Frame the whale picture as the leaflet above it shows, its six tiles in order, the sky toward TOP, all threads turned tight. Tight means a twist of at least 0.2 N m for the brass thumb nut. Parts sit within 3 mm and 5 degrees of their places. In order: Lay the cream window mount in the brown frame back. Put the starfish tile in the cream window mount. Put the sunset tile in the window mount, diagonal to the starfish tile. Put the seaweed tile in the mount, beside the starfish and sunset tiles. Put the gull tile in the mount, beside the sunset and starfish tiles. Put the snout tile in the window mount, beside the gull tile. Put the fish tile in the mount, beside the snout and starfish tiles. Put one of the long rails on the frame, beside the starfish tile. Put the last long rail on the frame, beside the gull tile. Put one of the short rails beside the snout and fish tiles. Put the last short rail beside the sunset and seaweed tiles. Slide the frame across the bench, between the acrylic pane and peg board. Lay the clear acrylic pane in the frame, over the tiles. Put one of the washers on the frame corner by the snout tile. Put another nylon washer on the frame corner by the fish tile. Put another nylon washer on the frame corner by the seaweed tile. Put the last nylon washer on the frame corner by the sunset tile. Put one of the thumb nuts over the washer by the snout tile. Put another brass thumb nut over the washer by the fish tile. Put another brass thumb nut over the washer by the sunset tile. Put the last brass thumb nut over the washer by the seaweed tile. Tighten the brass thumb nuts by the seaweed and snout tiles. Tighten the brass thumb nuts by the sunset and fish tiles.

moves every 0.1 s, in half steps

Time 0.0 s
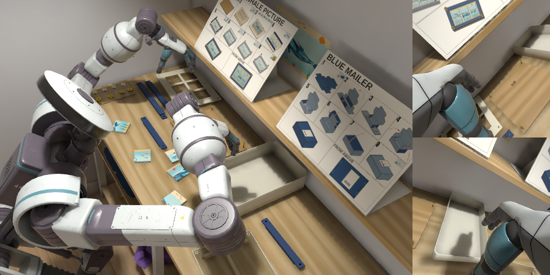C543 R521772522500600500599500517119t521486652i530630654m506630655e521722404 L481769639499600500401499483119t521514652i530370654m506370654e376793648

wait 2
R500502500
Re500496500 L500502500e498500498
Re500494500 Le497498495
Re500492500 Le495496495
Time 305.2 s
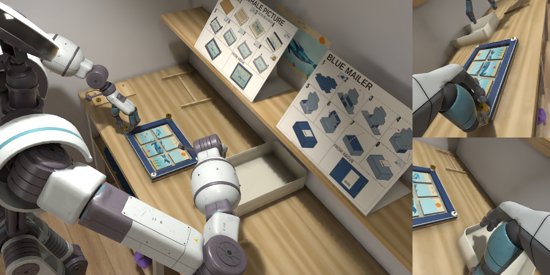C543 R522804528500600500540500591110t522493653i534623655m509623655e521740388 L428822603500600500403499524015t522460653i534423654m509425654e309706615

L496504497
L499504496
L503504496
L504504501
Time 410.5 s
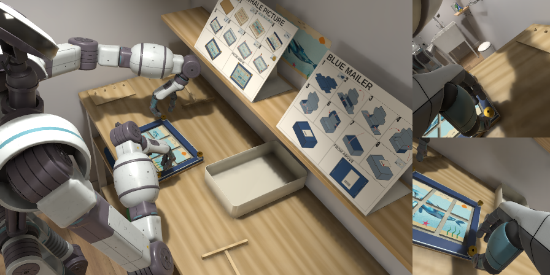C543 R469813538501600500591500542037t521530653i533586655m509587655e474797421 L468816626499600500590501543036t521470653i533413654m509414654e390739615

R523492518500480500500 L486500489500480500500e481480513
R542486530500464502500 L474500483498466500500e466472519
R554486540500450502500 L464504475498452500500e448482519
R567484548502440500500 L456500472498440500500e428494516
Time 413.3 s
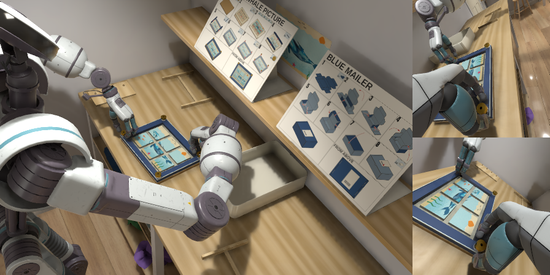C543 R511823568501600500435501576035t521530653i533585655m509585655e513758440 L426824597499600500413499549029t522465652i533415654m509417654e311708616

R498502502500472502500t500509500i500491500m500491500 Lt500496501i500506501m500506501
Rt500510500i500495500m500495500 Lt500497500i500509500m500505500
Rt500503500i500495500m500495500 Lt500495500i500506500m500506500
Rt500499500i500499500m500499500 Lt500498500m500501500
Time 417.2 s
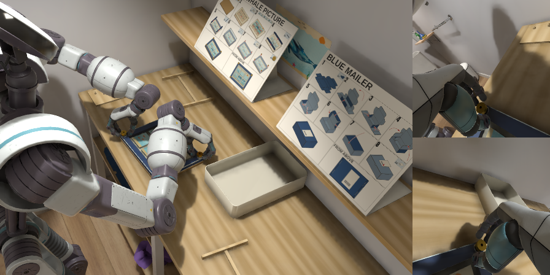C543 R510823568500600500599500488032t522532653i534584654m508584654e474788457 L427824596499600500600501494031t522467653i533416654m509416654e355736620

hold
R500500500500486500500 L500500500500484500500e505484507
R500498500500448500500 L500500500500444500500e501476508
R502498498500416502500m501500500 L502498502500410500500
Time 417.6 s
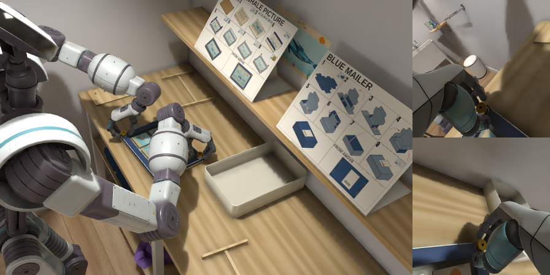C543 R509823569501600499599499512031t522532653i534584654m508584654e478788453 L427825596499600500598501521031t522468653i534417654m509416654e356733621

R503498494500404502500e576478404 L500496502500396500500
R501500496502402502500 L498498502500392500500
R500498498502402502500 L497500504498392500500
R502496498502402502500e575446430 L497498506498394498500e429470500
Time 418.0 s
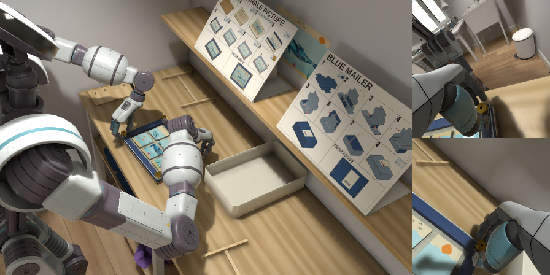C543 R510823568502600498567500574031t522532653i534584654m509584654e492782435 L427824596498600501555500583031t522468653i534417654m509416654e346731621

R500500498501402504500 L497500504498394498500
R505498497501404504500 L500498502498396498500
R504498499503412505500 L498500502498404498500
R506498499501418504500 L498498502498410498500
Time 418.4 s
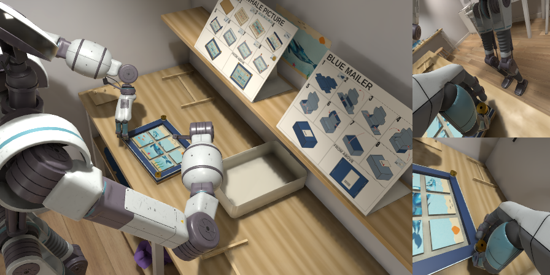C543 R510823568502600499506501600031t522532653i534584654m509584654e507769428 L426824596498600501486499599031t522468653i534417654m509416654e330724620

R504500501501422504500 L496500501498414498500
R504498501501422504500 L498500502498414498500
R504500501499426504500e523458545 L498500502500418498500
R504500501500432502500 L498500500501426496500
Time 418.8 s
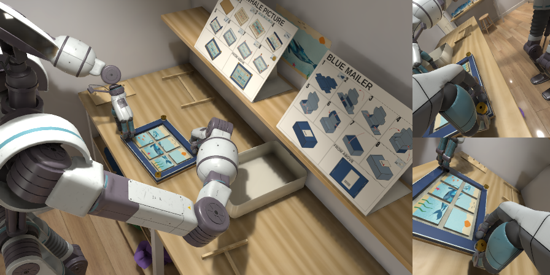C543 R510823568502600500453501588031t522532653i534584654m509584654e513759434 L426824597497600500432498574031t522468653i534417654m509416654e317714618

R502500502500438502500 L498502500501434496500
R500502502499444504500m500499500 L498502500500440498500m500501500
R502498502500464502500t500503500i500496500m500495500 L498500500500460498500t500497500i500504500m500504500
Rt500507500i500493500 Lt500493500i500507500m500507500
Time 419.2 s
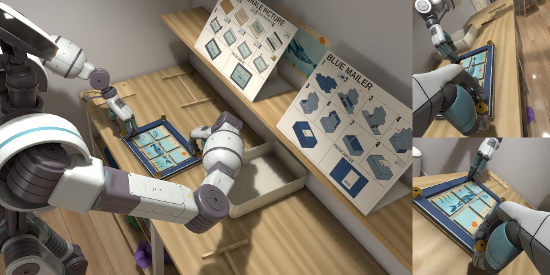C543 R510823568500600501427500569030t522533653i533583654m509582654e513756443 L426825597498600500412498547030t522468653i534417654m509417654e311708616

R500500498498498500500t500509500i500491500m500495500 Lt500491500i500504500m500504500
Rt499503500i500496500m500495500 Lt500498500i499504500m500504500
Rt499502500i500496500m499500500 Lt500498500i499504500m500499500
Rt500502499i500498499m499498499 Lt501493498i499504499m500504498
Rt501514496i499493498m499493497 L500500500t502480494i499510497m499510496
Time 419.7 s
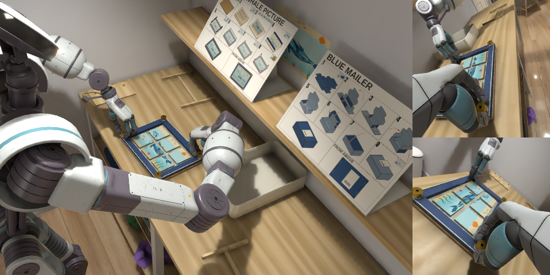C543 R510823568501600500427501568018t522539653i534576654m509578654e513756444 L426825596499600500411499546018t522461652i534423655m509422654e311707616

Rt502517494i499492497m500491496 Lt502476492i498512496m499512495
Rt501514496i499493498m500493497 Lt502481494i498510497m499510497
R500500500500502500500t502516495i498492497m500493497 L500498500500502500500t501480494i498511497m500510497
R500500500500520500500t502519494i498490497m499491497e505500481 L500500500500522500500
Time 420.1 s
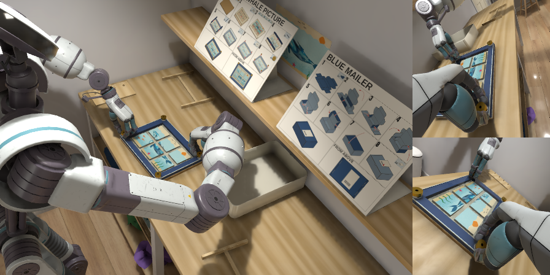C543 R510824568501600500428501569014t522541652i534575654m509576654e513756444 L426825596499600500412499548015t522459652i533424655m509423654e311707616

R500500500500544500500 L502500500500546500500
R500500500500556500500t502522492i498488496m499489496e499520449 L502500500500560500500t502479493i498511496m499511496
R498500500500560500500t503525491i497486495m500488495 L502500500500568500500t502477492i498512496m499511495
R498500500502568498500t503528489i497484494m500487494 L502500500498574502500t503473490i498514495m499514494
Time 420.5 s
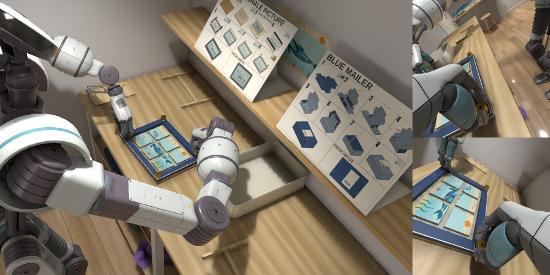C543 R510824568500600499462501593013t522542652i534575654m508575654e513759435 L426825596500600500442500581014t521459653i534425654m508424654e316713617

R498500500502574498500 L502500500500580502500e557546512
R498500500502574500500t503527489i497485495m500488495 L502500500500582502500t503474491m500513495
R500500500500574500500t503526490i497486495m500489495 L502500500500582502500
R498500502500578498500t503524491i497487495 L502500500502584502500t504476492i497511496m500511496
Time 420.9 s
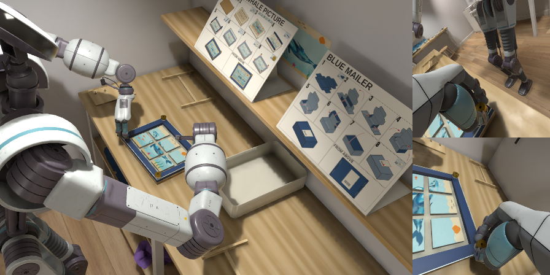C543 R510824568500600499509501600013t522542652i534575654m509575654e510765428 L426825597500600499490501599013t520459652i534426654m509425654e328723619

R498500502500586498500t503522492i498487496m499490496 L502500498502592502500t504478493m499510496
R498500502500592498500t502521493i498488496m499491496 L502500498502600502500t504481494i498510497m499509496e582538506
R500502502500594498500 L502500498502604502500t504481494i498509497
R500500502499596496500t502520493i498489496 L502500498502606502500t503482494m500507497
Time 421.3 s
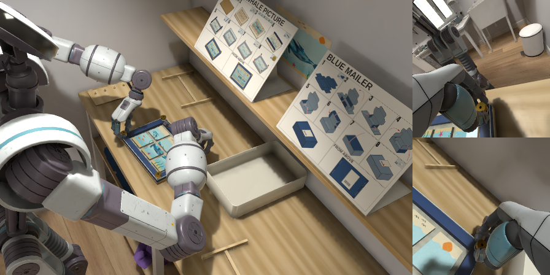C543 R510823568499600501574500567013t521541652i534574654m508575653e497778432 L426825596501600499565500576014t521460653i534425654m508425654e343731620

R500500502498598498500t503519493i498490496m500492497 L500500498504606503500i498509497
R500502502496600497500 L500500498504606503500e557510502
R500500502496598497500t503520493 L500500498504606503500
R500500502496586497500t503523492i497489496m500492496e441508593 L500500498502594502500
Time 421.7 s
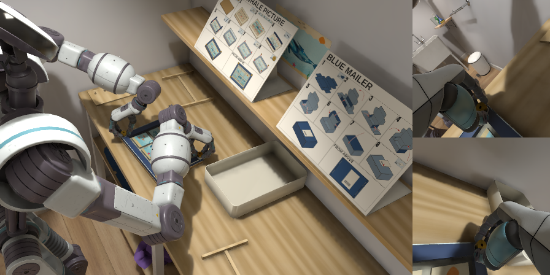C543 R510823569499600501600501502013t521541652i534574654m508575654e481787450 L427825596500600499599501510014t521460653i534425654m508425654e354734620

R498500500496550497500t503525491i497488496m500491496 L500500498502554500500
R498500500496518497500 L500500500502518500500
Rm500490496 Lt503481494i498510497m500508497
Lt503480494
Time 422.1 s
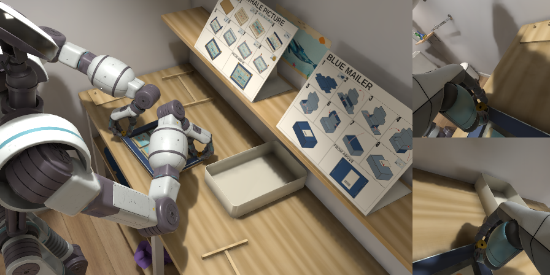C543 R510823569500600500599500487013t521541652i534574654m509575654e477787457 L427825596499600499600501495014t521459653i534425655m508425654e356734621

Rt502516495i498492497m500493497 L500500500502500500500t502487496i499507498m500505498
Rt500504499i500498499m500498499 Lt500497499i500502499m500501499
Rt500499500i500501500m500501500 Lt500501500i500499500m500499500
hold
Rt500499500i500501500m500501500 Lt500501500i499499500m500499500
Rm500501500 Li500499500m500499500
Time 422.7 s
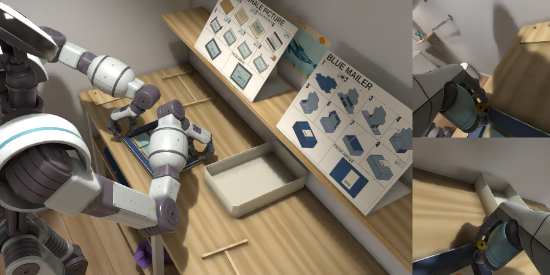C543 R510823569500600500599500488017t521539652i534577654m509577654e477787457 L427824596499600500600501495018t521462653i534423655m508424654e356734621

R500500500t500497500i500503500m500504500 Lt500503500i500496500m500496500
Rt500493500i499507500m500507500 Lt501507500i500492500m500492500
Rt500493500i499508500m500507500 Lt501507500i500493500m501492500
Rt500496500i500505500m500504500 Lt500504500i500496500m501496500
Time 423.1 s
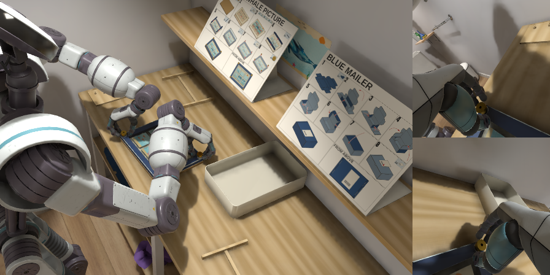C543 R510823568500600499599500488031t521533653i533584654m509584654e477787457 L427825596499600500600501495032t522468653i534416655m508416654e356734621

Ri500501500
Li500501500
R500500500500488500500t500500501 L500498500500488500500e501488504
R502500500500452500500 L500498500500448500500e497480508
R502498498500418500500 L500498502500412500500
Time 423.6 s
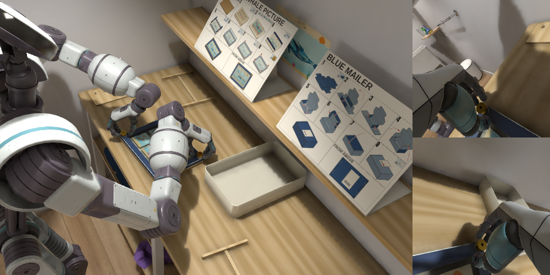C543 R509823569500600499600500495032t521532653i533584654m509584654e480787453 L427824596499600500600501502032t521468653i534416655m509416654e356732621

R503498496500404502500e571478405 L500498502500396500500
R500496498502402502500 L498498502498394500500
R500496498502402502500e573456417 L498498502498394500500e439478500
R500500498501402504500 L495502503498392500500
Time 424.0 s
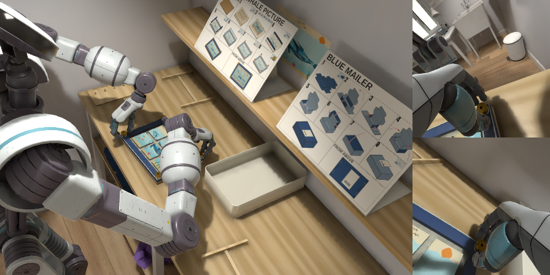C543 R510823568502600498575500567032t521532653i533584654m509584654e495780435 L426824596498600501565500576032t521468653i534417655m509416654e347730621

R502498498501402504500 L497500504498392498500
R504500499501404504500 L498500502498396498500
R504498499503410505500 L498498502498404498500
R504496499503418505500 L498500502498410498500
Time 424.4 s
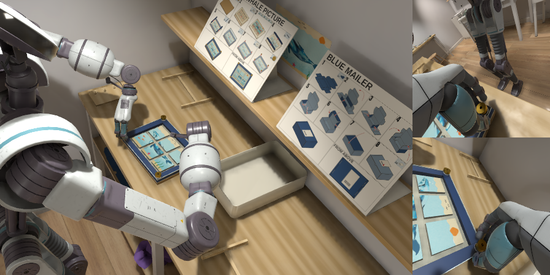C543 R510824568502600498522502597032t521532653i533584654m509584654e508768428 L426824596498600501504499600032t521468653i534417655m509416654e331723620

R504498501501422504500 L498500500498414498500e432448492
R504498501499424504500 L498500500500418498500
R504498503499426504500e523456543 L498500502501420496500
R502498502502434502500 L498500500501428496500
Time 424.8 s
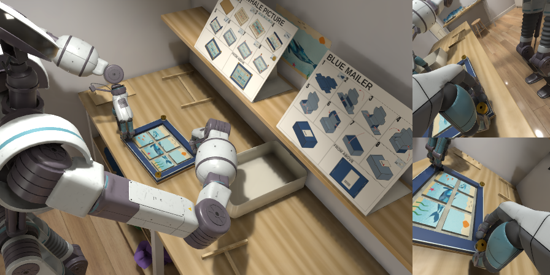C543 R510824568501600499460501591032t521532653i533584654m509584654e514758433 L426824596498600501439498579032t521468653i534417655m509416654e318713618

R502498502500440502500 L496502499500434498500
R500504502500444502500t500501500i500501501m500501501e496484556 L496502497500438498500t500501500i500501500
R504500503500458502500t500504500i500497501m500497501 L498500498499456496500t500497500i500504500m500503500
Rt500505500i500494500m500493500 L500498498499480496500t500494500i500505500m500507500
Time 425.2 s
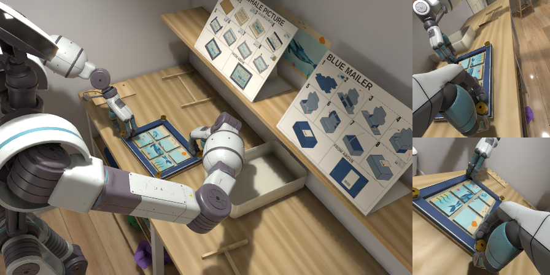C543 R511823568501600501428500569031t521533653i533584655m509585655e514754443 L426824596498600500412499548031t521468653i534418655m509416654e312707617

Rt500505500i500493500m500494500 Lt500490500i500506500m500509500
R500500500t500505500i500493500m500494500 Lt500497500i500506500m500505500
Rt500505500i500495500m500495500 Lt500497500m500504500
Rt501504499i500498499m500498499 Lt501496499i499503499m500503499
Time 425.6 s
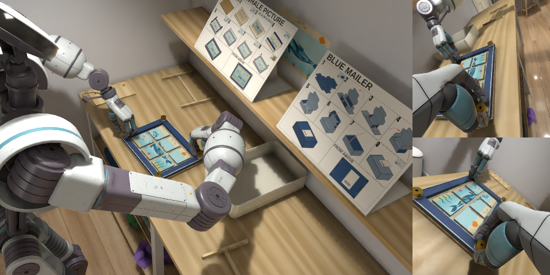C543 R511823568500600500427500568018t521539654i534577655m509578655e514754444 L426825596499600500411499546019t521462653i534424655m509423655e312706616

Rt502515495i499493497m500493496 Lt502483495i498508497m499508497
Rt503525490i498488495m499489494 Lt503478493i498511496m499511495
R500500500500514500500t502521492i498490496m499490495 L500500502502514500500t502480493
R498498500500536500500t502522492i498488496m499490496 L500500502502538500500t502480494i498511497
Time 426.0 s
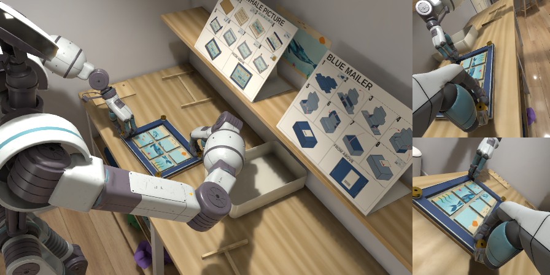C543 R511824568500600500429501571014t522542652i534576654m508575653e514754443 L426825596499600500413499549014t522459652i534425654m508425654e312707617

R498498500500550500500t503525490i498486495m500489495 L502500500500556500500t501480493i498512496m500511495
R498498500500556500500t504528489m500488495e498520451 L502498500498562502500t501477492i497513495m500512495
R498498500500564500500t505529489i497484495m500487495 L502500500498568502500t501475491i498514495m500513495
R498498500502570498500i497485495 L502500500500576500500m499512495
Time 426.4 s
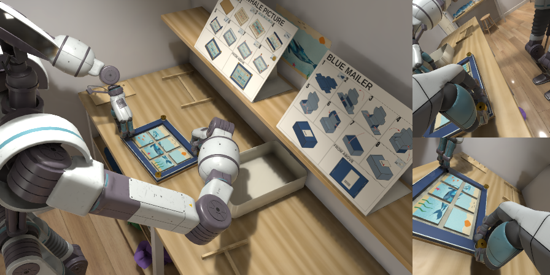C543 R510824568500600499464501593013t520542652i535575654m509576653e514758433 L426825596499600500442500581013t523459652i534425654m509426654e318714618

R498498500502572498500t505527490i497486495 L502498500500580500500t500477492i498512496m499511495
R498498500502572498500t505525491i497488496m499489496 L502500500500582502500t500478492i497511496
R498500502500574498500t504521493i497489496m499490496 L502500500502582502500t499481494i497509497m500509496
R498500502500582498500t504518494i497491497m500492497 L502500498502588502500t499482494i498509497
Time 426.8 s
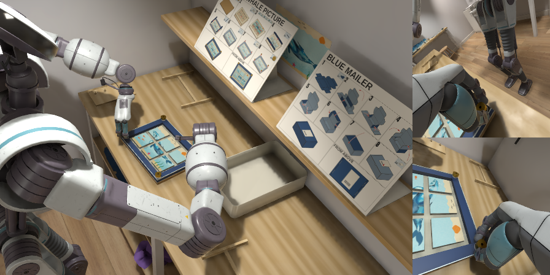C543 R510824568500600499509501600013t520542652i534575654m509575654e510765427 L426825596500600499490501599013t522459652i534426654m508426654e330723620

R498500502500588498500t504516495i498492497m500493497 L502500498502596502500m500508496e582538508
R498500502500594498500t504516495m500494497 L502500498502602502500t499483494i499509497
R498500502498598498500 L502500498502606502500m500508497
R500500502498598498500t503517494 L502500498502606502500
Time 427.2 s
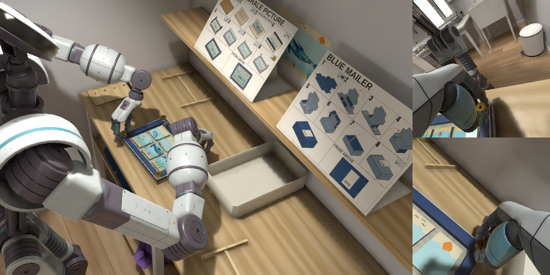C543 R510824568499600500574501567014t521541653i534575654m508575653e497779434 L426825596501600499564500576013t522459652i534426654m509425654e345730621

R500498502497598495500t504519494i498490497m500493498e430538585 L502500498502606502500t499481494m500509496e563514501
R500498502497598495500t504522492i498489496m500492497 L500498498502606502500
R500498502496598497500t504523492m500491497e432516602 L500498498504606503500
R498498500496570497500t504522492 L501500496504576503500
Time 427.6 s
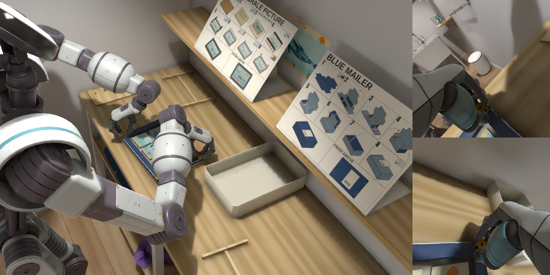C543 R510824569499600501599501511013t521541652i534575654m509575654e482786452 L427825596500600499598500519013t521459653i534426654m509425654e355732621

R498498500496532497500t504521493m500492497 L500498498502534502500
L498498498502508500500
Lt499485495i498506498m500507497
hold
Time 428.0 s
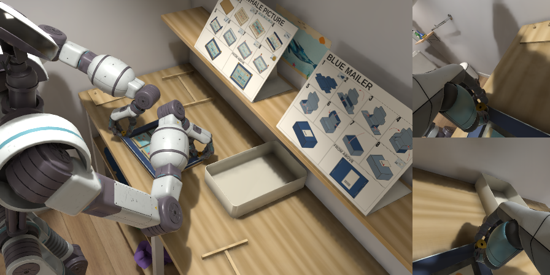C543 R510824569500600500599500488013t521541652i534575654m509575654e479786457 L427825596499600500600501495013t521459653i534426654m509425654e356732621

Rt503519494i497490497m499493497 Lt499483494i498508497m499508496
Rt502513496i498493498m500495498 Lt500488497i499505499m500506498
Rt501503499i500498499m500499499 Lt500497500i500501500m500501500
Rt500499500i501500500m501500500 Lt500501500i500499500m500499500
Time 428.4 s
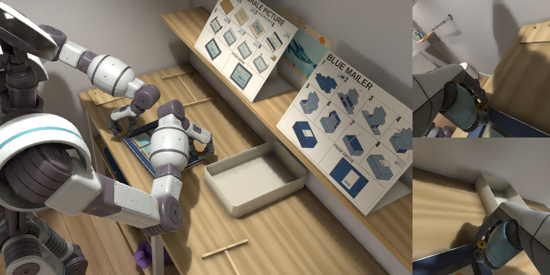C543 R510824569500600499599500488016t521540653i535576654m509576654e479786457 L427824596499600500600501495016t522461653i534425655m509424655e357732621

Rm500501500 Lm500499500
Rt500499500i500501500 L500500500t500500499i500499499
Rm500501500 Lt500500499i500499500m500499500
R500500500t500497500i499504500m500504500 Lt500503500i500496500m500496500
Rt500493500i499507500m500508500 Lt500507500i500492500m500492499
Ri499507500 Li499492500m500493500
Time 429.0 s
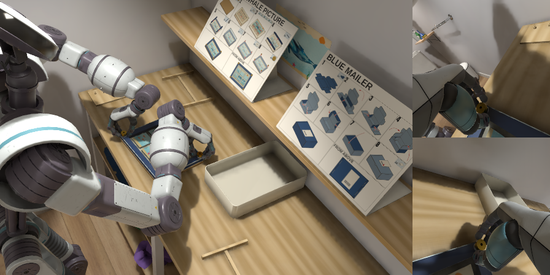C543 R510823569500600499599500488027t521535653i534582655m509582654e479786457 L427825596499600500600501495027t521466653i534419654m509419654e357732621

Ri499504500m500504500 Lt500504500i499495500
Lm500499501
Li500501500
R500500500500488500500i500499500m500499500 L500500500500488500500e503488505
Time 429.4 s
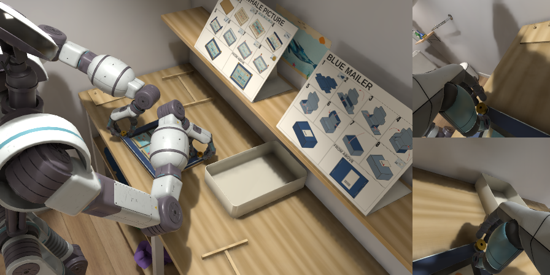C543 R509823569500600499599500489032t521532653i534584655m509584654e479786457 L427825596499600500600501496032t521469653i534416654m509416655e357732621

R502498500500452500500t500500501 L500498500500448500500t500499501e501478508
R504498501500418500500 L500496500500412500500
R505498497500404502500e571474407 L500498502500396500500
R501498496502402502500 L500498502498394500500
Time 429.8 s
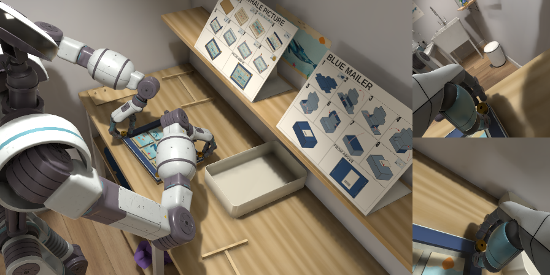C543 R510823569501600498590500545031t521532654i534583655m509583654e489783444 L427824596499600501584500555031t521468654i534417654m509416655e353730622

R500496498502402502500e573454417 L497498504498394500500
R498500498501402504500 L498500502498394500500
R502498498501404504500 L497500504498396498500e423466497
R504498499503408505500 L497500504498398498500
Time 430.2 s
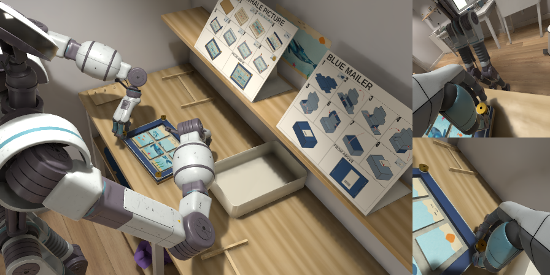C543 R510823568502600498539501592031t521532654i534583655m509583654e504772430 L426824596498600501523499597031t521468654i534417654m509416655e340725621

R504498499503414505500 L498500502498406498500
R502500498501420504500 L498500500498414498500
R504498501501426504500 L498498502499418496500
R504496503501428504500 L498500502499420496500
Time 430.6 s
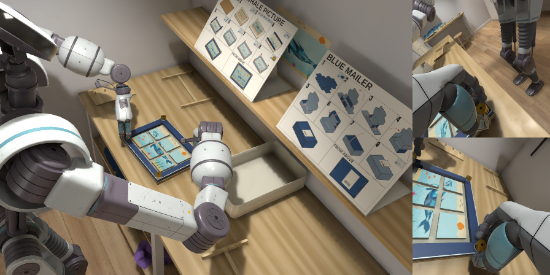C543 R510823568501600499482501598031t521532654i534583655m509583654e513760429 L426824596498600500461499592031t521468654i534417654m509416655e325718620

R502500502501428504500e523458541 L498502500500422498500
R502500502500432502500 L498500498500428498500
R504498503500438502500 L498500500500434498500
R502500502500442502500 L498500500500438498500
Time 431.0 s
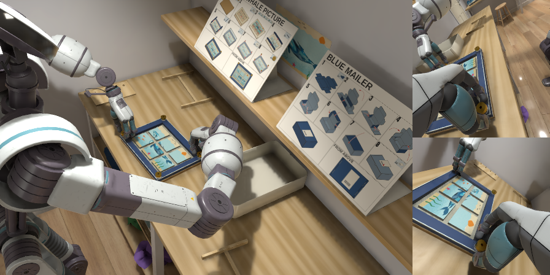C543 R511823568501600500439500579031t521532654i534583655m509583654e516754438 L426825596498600500420498561031t521468654i534417654m509416655e315710618

R502500502500452502500t500504500i500497500m500498500 L498500498501448496500t500496500i500501501m500503500
R500500502498474502500t500506500i500495500m500496500 L498500498501472496500t500494500i500505501m500505500
Rt500506500i500495500m500495500 Li500504500m500506500
Rt500506500i500495500m500495500 Lt500494500i500507500m500506500
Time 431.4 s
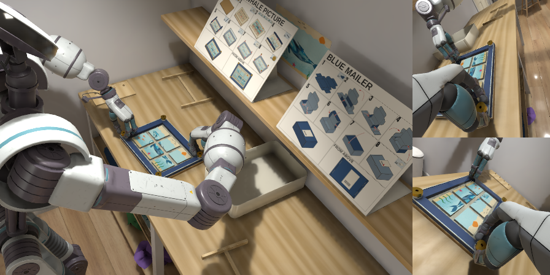C543 R511824569500600499426501568021t521538654i534579655m509579654e515753445 L426825596499600500411499545021t522462654i534421655m509421655e312706617

Ri500495500m500495500 Lt500498500i500503500m500502500
Rt500503499i500499500m500499500 Lt501491497i499506499m500504498
Rt501515495i499494498m500494497 Lt502480493i498509496m500508495
Rt503526491i498489496m499489495 Lt502477492i498511496m499510495
R500500500500508500500t503526491i498488496m499489495 L500500500500508500500t501482494i499509497m499508496
